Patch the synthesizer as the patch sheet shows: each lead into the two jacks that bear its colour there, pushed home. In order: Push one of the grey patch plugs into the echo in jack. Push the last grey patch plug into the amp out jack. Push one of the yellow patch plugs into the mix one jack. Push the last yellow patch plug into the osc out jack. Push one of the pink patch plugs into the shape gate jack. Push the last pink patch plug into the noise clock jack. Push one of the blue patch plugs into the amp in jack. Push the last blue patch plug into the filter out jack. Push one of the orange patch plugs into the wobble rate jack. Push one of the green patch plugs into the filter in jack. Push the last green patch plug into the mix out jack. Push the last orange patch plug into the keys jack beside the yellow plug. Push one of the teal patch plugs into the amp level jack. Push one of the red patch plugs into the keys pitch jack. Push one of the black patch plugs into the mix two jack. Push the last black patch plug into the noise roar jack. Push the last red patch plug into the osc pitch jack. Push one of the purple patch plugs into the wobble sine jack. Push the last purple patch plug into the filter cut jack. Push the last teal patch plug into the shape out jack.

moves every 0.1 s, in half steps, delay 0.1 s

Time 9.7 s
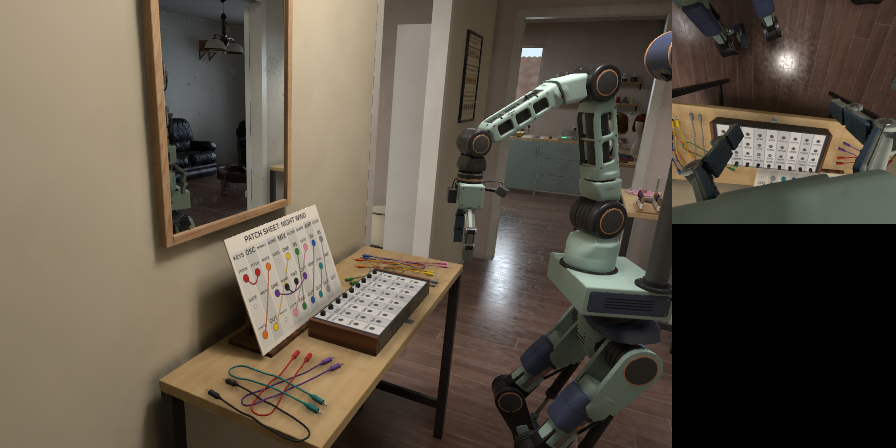C516 R585599541501600500490500400138e662491560

hold
B500498500
B501494500
B502488500
B502482500
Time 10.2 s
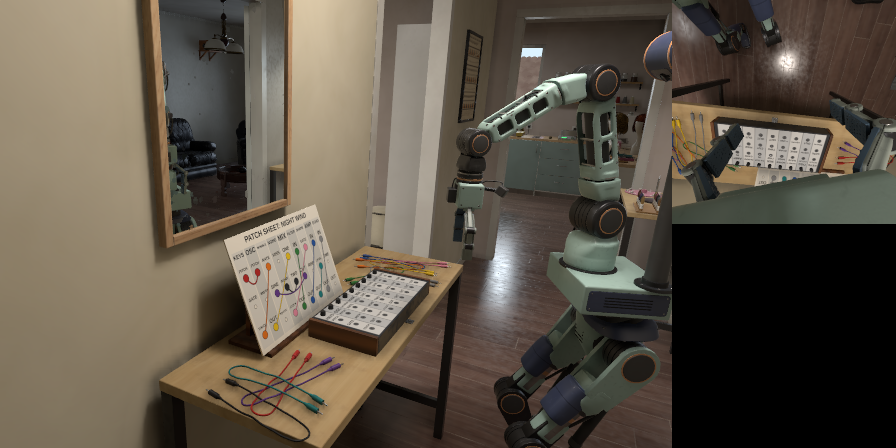C516 R585599544501600500490500400138e662491563

B502477500
B503472500
B504469500
B504466501
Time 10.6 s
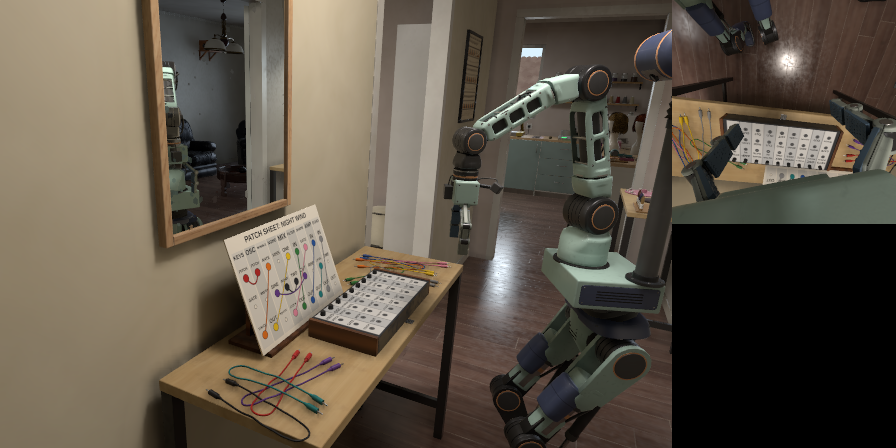C516 R585599556501600500490500400138e662491575

B504465501
B504465500
B504466500
B504468500
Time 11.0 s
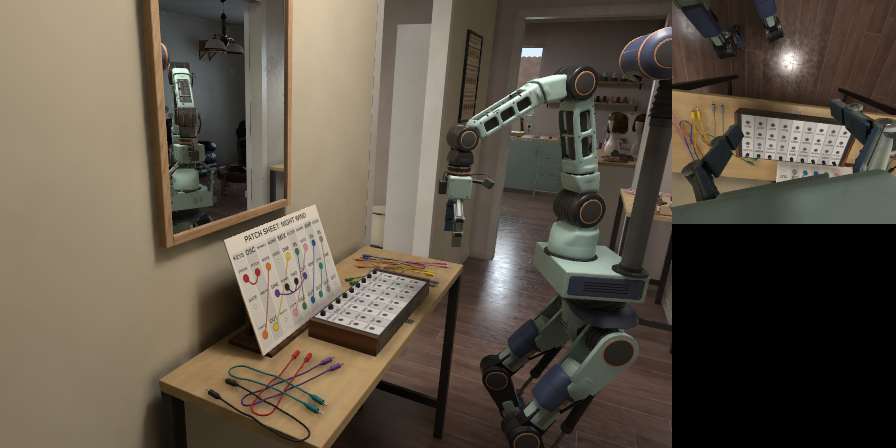C516 R585599571501600500490500400138e661491590

B504470500
B503474500
B502479500
B502484500
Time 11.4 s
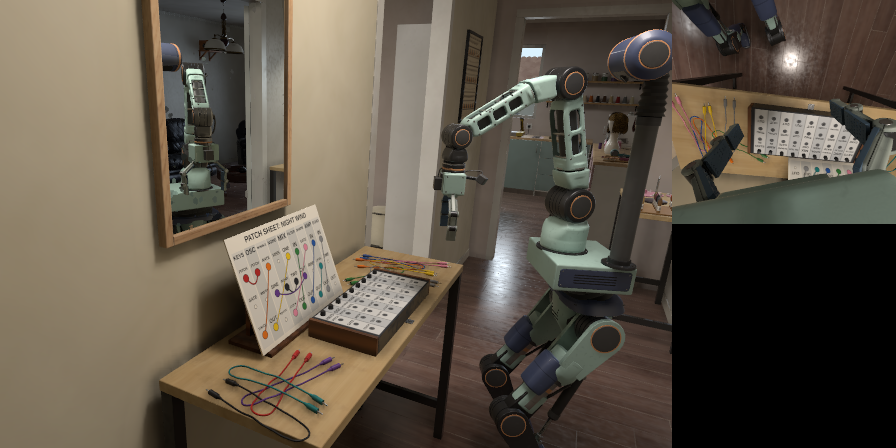C516 R585599583501600500490500400138e661491602

B501490500
hold
hold
hold
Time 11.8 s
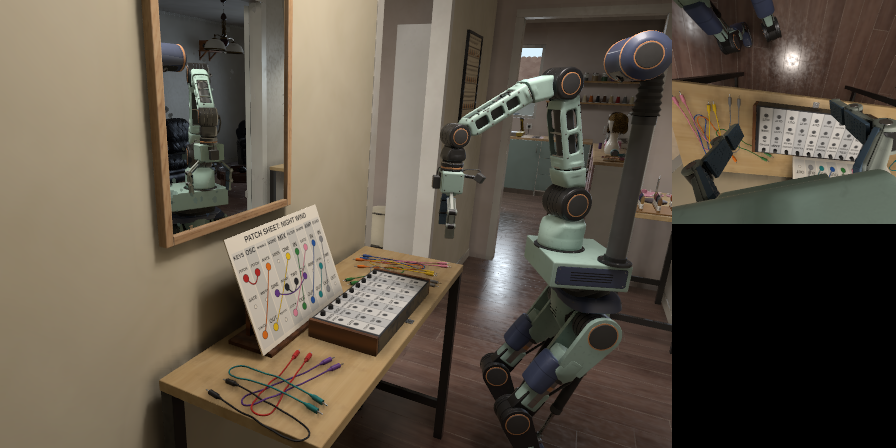C516 R585599585501600500490500400138e661491604

hold
hold
R499506515500502496460
R496514533498506493460
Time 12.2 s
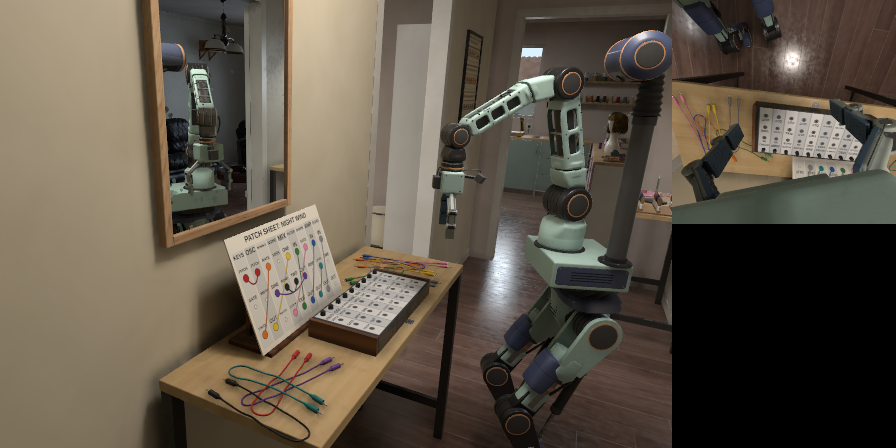C516 R585600586502600500490500401137e660491604

R493526557499510487460
R492540576496514481460
R490552586496516477460
R492560589496518477460
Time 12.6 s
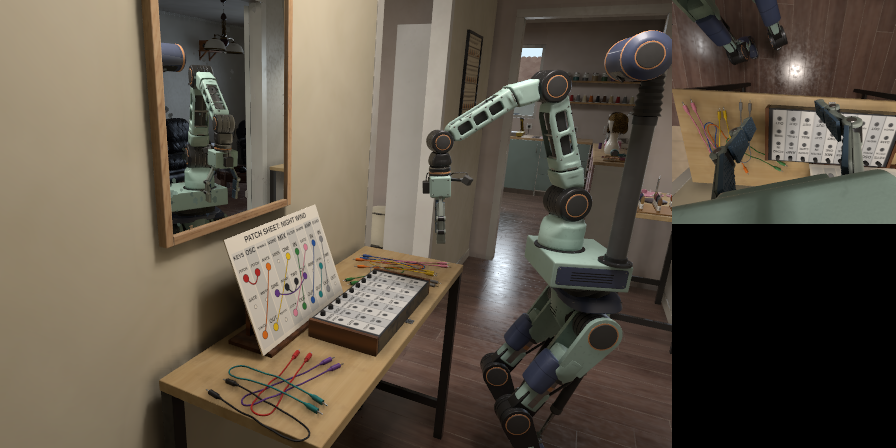C516 R583608601515599497480500402088e649495606

R492564587496518477460
R491564584493518478460
R490568586493518478465
R491568584493516478500
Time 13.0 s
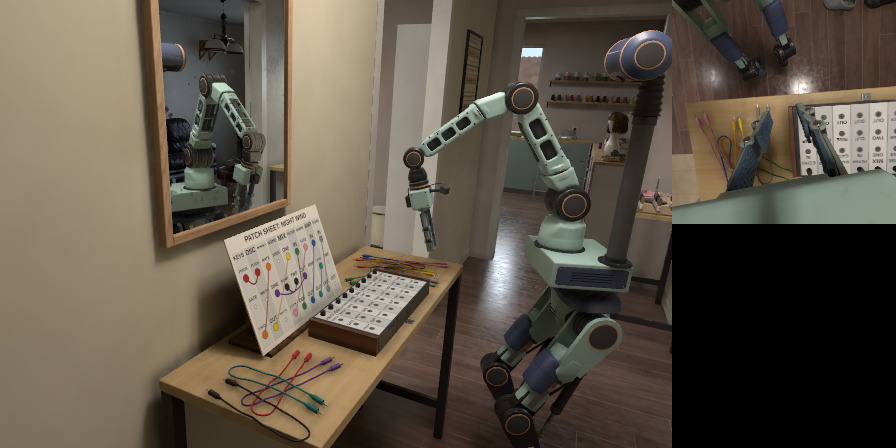C516 R581622620531594489467499406030e630505614

R493566585493516480500
R494564583493516480500
R494560577492516482500
R493554568493514485500
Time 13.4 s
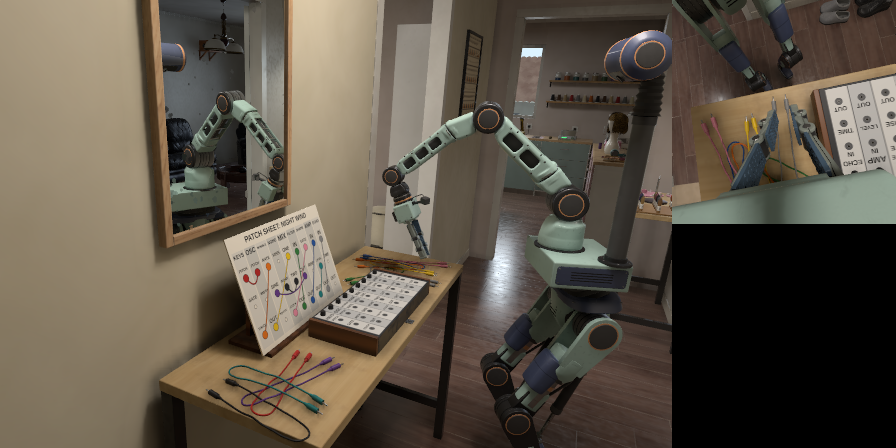C516 R579636637543587478456500410024e614522626

R497540546497508492500
R499528525499504497500
R499514508500502500500
hold
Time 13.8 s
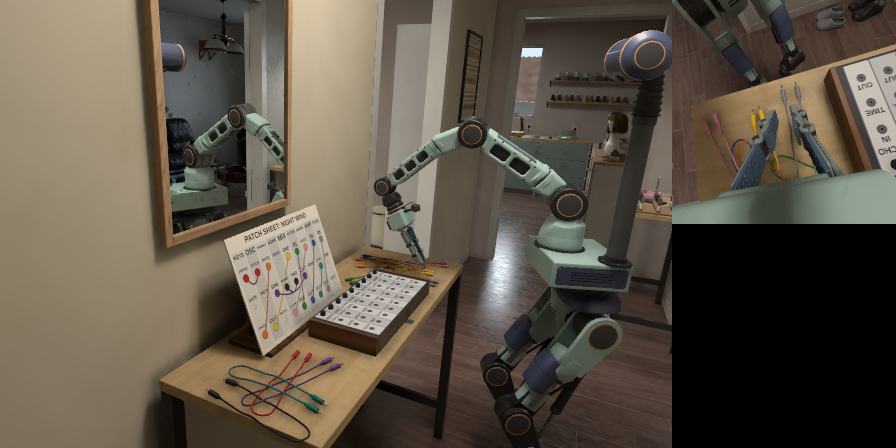C516 R579642644546585474451500413024e610530632

hold
hold
hold
R508508495497500492500
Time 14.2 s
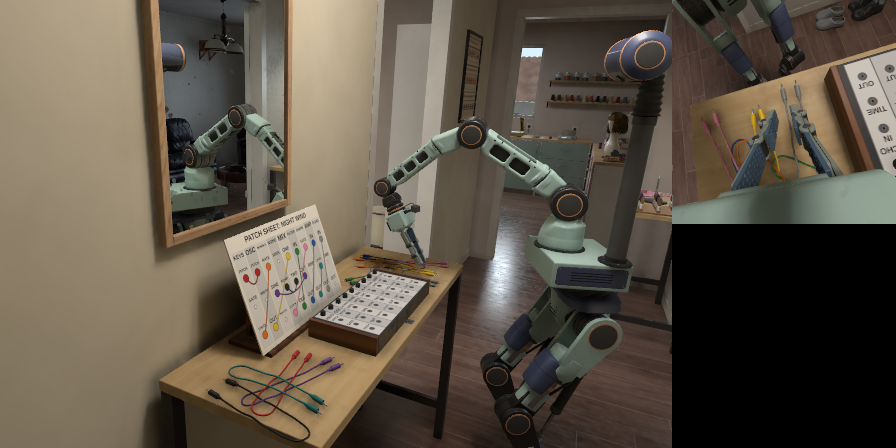C516 R578642644546585474452500413024e610530632

R517518489492502486500
R528530483487502478500
R536536479485504473500
R536540478485504473500
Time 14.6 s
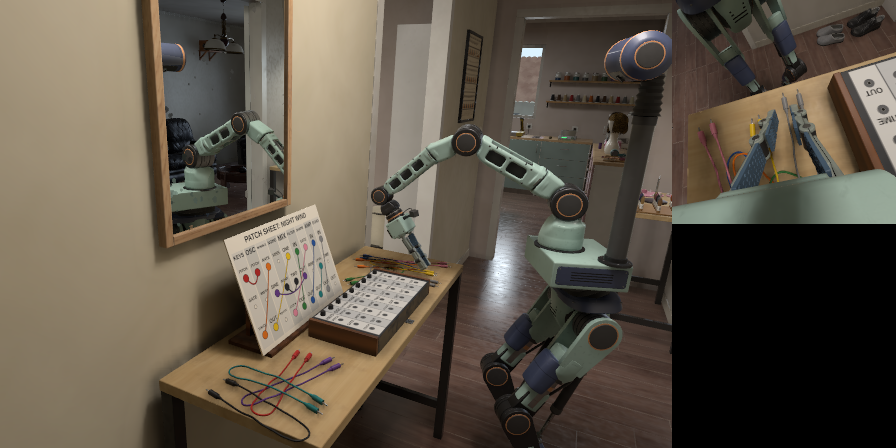C516 R584648641558575467450500413024e605540634

R533538481486504475500
R522536487491502486500
R509534493496500494500
R503528497
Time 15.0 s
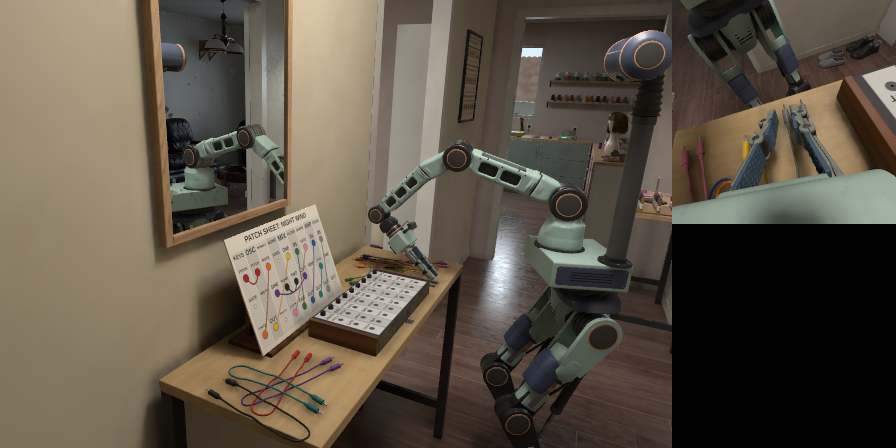C516 R589656638566564461449500414024e601551637

R500520500
hold
R500512500
hold
hold
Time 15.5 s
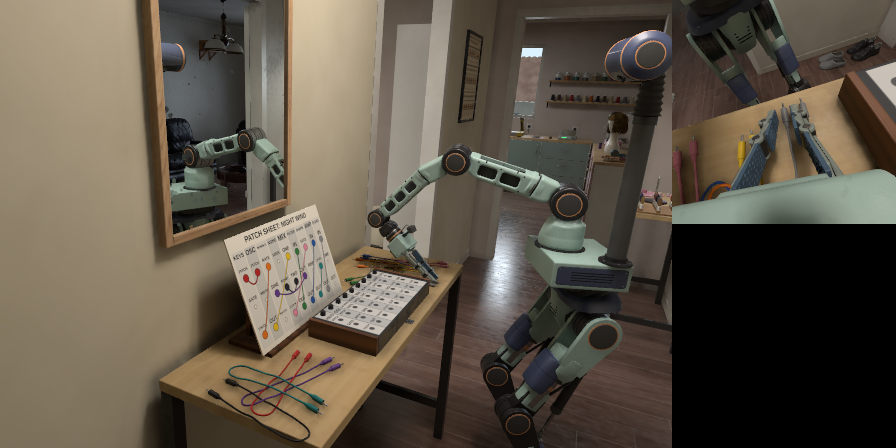C516 R589657638566563460449500414023e601553637

R500506500
R500500500
R497500501
R497502503
R497502503500500500476
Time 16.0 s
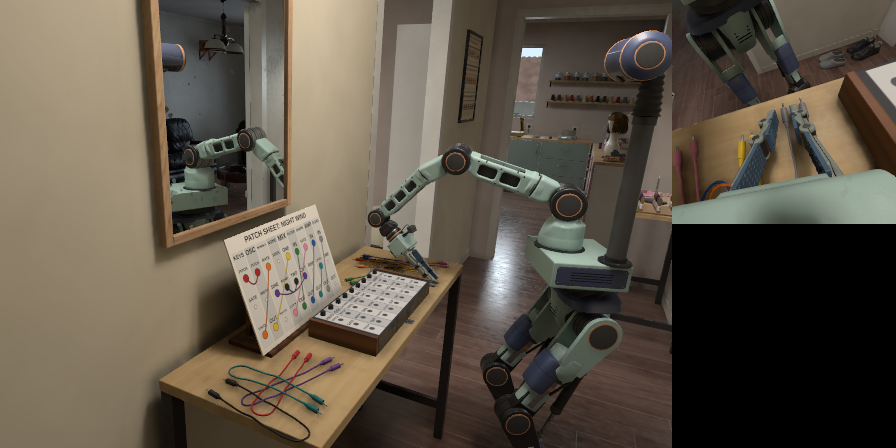C516 R589657638566564461449500414024e601552637

hold
hold
hold
hold
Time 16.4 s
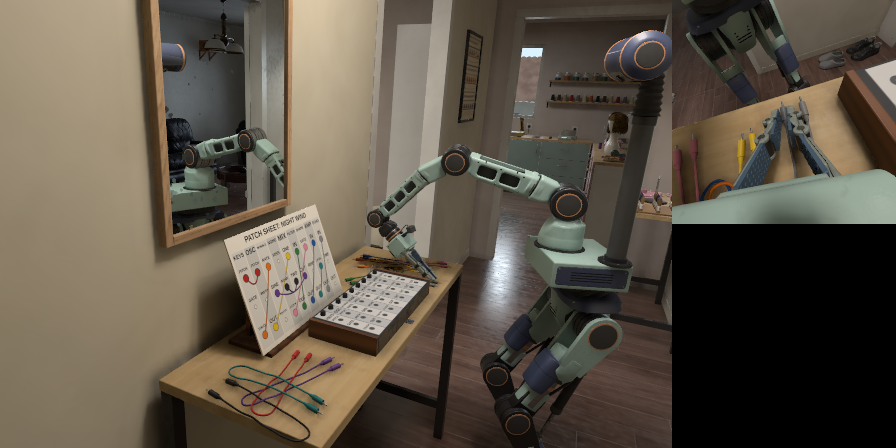C516 R589657638566564461449500414011e601553637

hold
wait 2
R497486501502500501500
R493470502503500503500
R481456505506500511500
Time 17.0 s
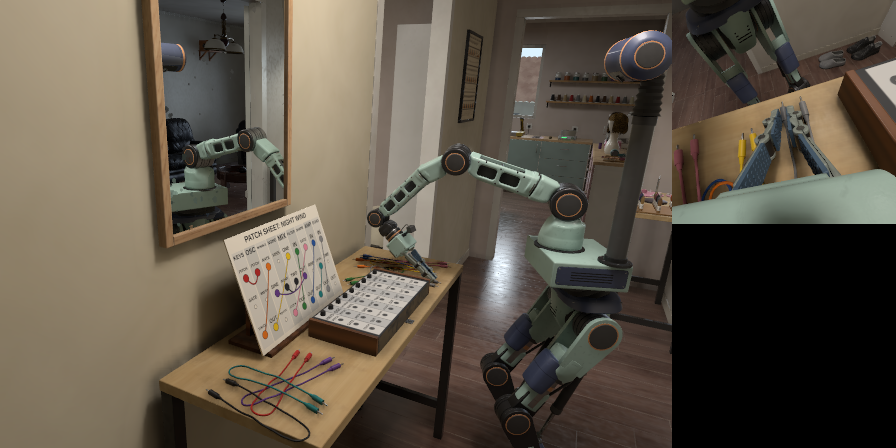C516 R588655638566565461449500414011e601550637

R463450514511500517500
R443452519515502523500
R429458524517502528500
R418456529517500528500
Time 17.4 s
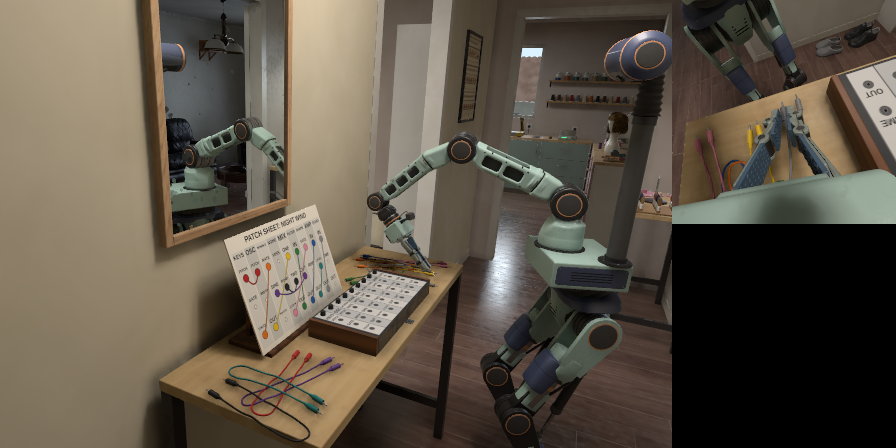C516 R579645641555577467448501415011e605539634

R415452532515500527500
R413444531517500528500
R416436528517500528500
R425424523518498531500
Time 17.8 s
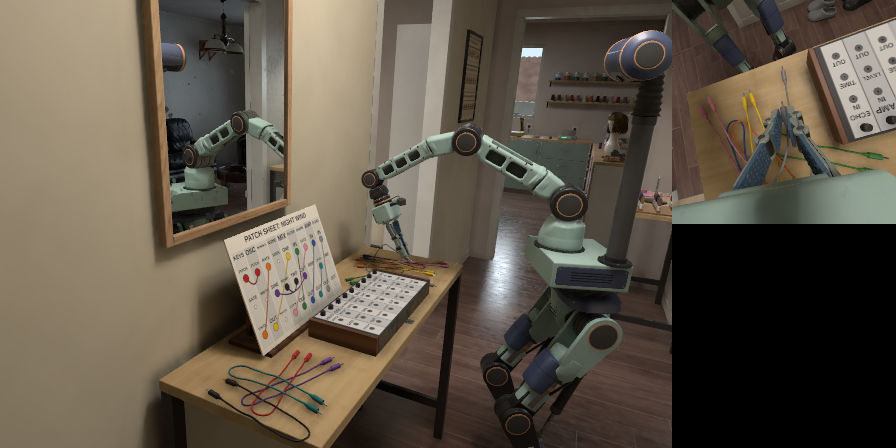C516 R560634648538590477448500415011e607534631

R436414522518498531500
R453402516518496531500
R469398509516496530500
R483392504515496527500
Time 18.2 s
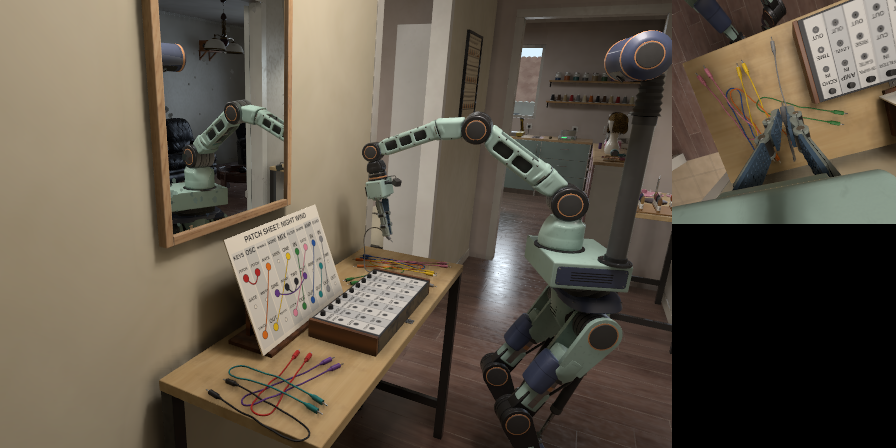C516 R547614652516598491450500413011e616520626

R495390502515498523500
R500386500512498520500
R503388499509496516500
R501388498509496516500
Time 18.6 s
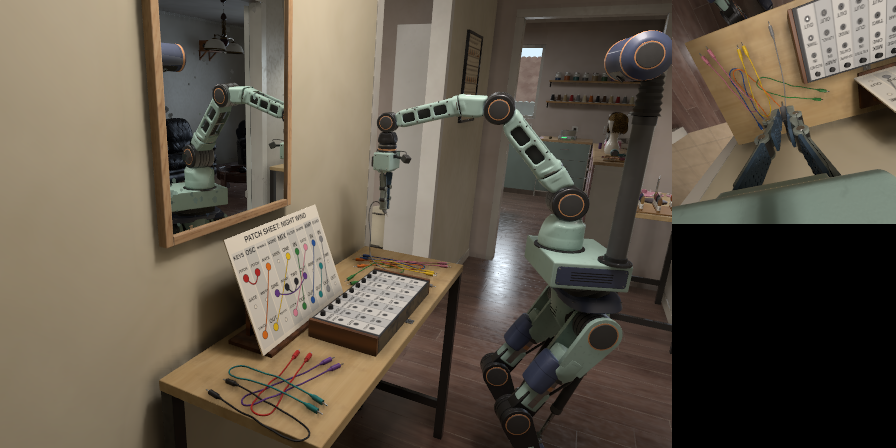C516 R546590652499600501452500412011e630506621

R498390499509496516500
R497386501509496516500
R496392505508496514500
R492410505506498511500
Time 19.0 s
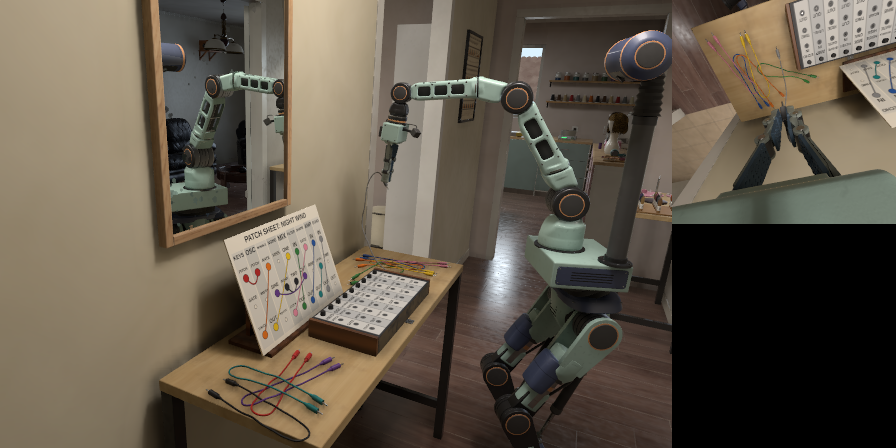C516 R546566652487599507454500411011e639500618

R492434505505498508500
R491450507505498508500
R492454510505500508500
R495464509502500507500
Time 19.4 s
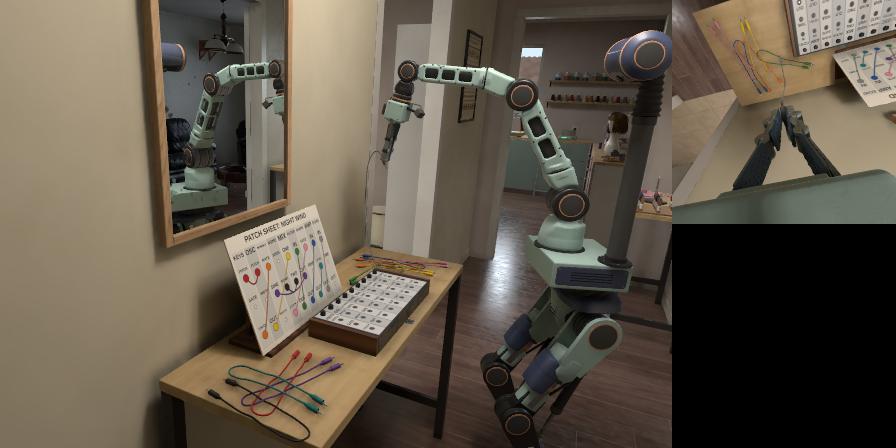C516 R544551654480597511456501410011e640500618

R496474505500500504500
R494466504502500505500
R492452505506498507500
R493446508505498508500
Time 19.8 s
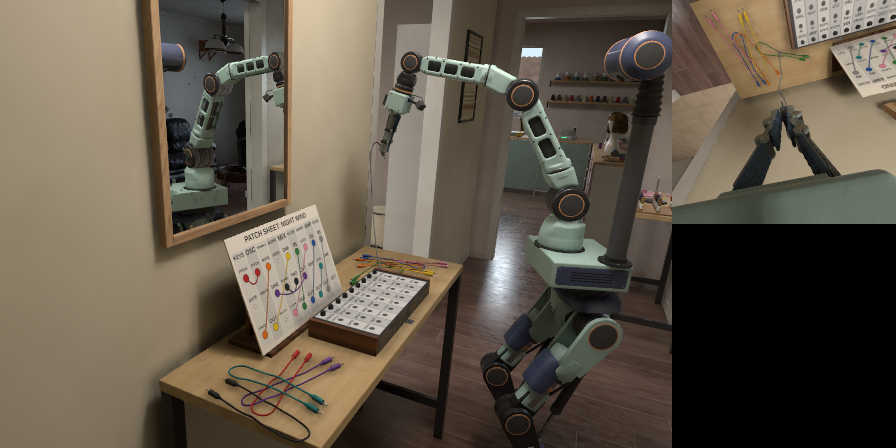C516 R543543655475596512456500410011e640500618

R493454508503500508500
R495464509502500505500
R496478505501500503500
R497490503
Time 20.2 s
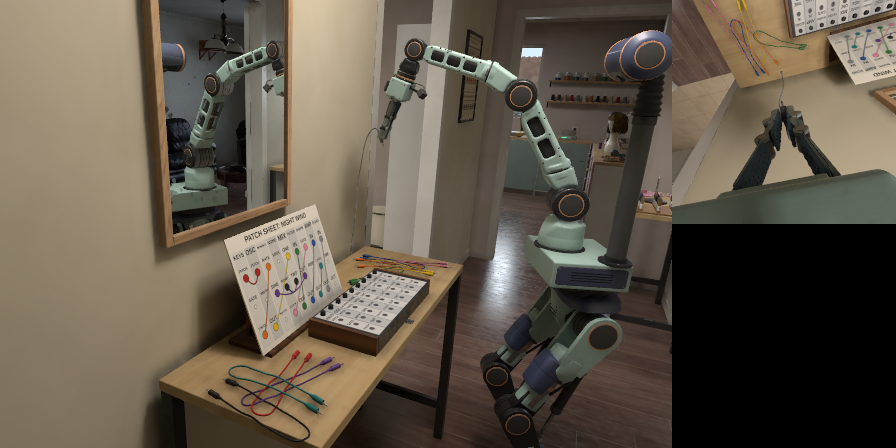C516 R541534657471595515456500410011e639500619

hold
hold
hold
hold
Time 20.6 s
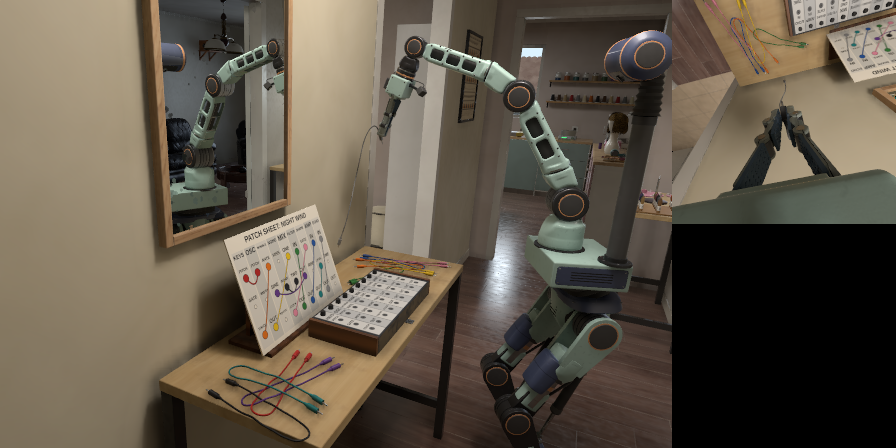C516 R541533657471594515456500410011e638501620

hold
hold
hold
hold
